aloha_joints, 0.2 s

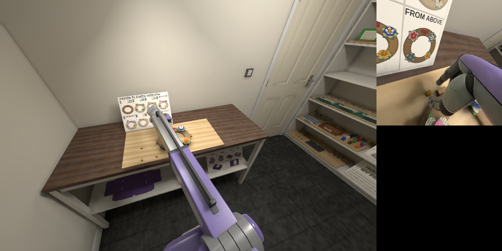R joints -6 92 298 -34 -77 69, 893 -13 64, 0 0 -100, 50 -87 0, 10, tips 15 27 122, 15 68 123, 6 36 87, -9 31 78, -19 32 70. Torso joints 593. Base. Camera 37 138 735, 72 -30 -62, -38 -92 0
[-0.096, 1.600, 0.298, -0.596, -1.345, 1.205, 0.10, 0.015, 0.027, 0.122, 0.015, 0.068, 0.123, 0.006, 0.036, 0.087, -0.009, 0.031, 0.078, -0.019, 0.032, 0.070, 0.593, 0.000, 0.000, 0.000]

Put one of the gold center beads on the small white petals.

[-0.097, 1.599, 0.298, -0.599, -1.345, 1.211, 0.10, 0.015, 0.027, 0.122, 0.015, 0.067, 0.123, 0.006, 0.036, 0.087, -0.009, 0.032, 0.078, -0.018, 0.032, 0.071, 0.593, 0.000, 0.000, 0.000]
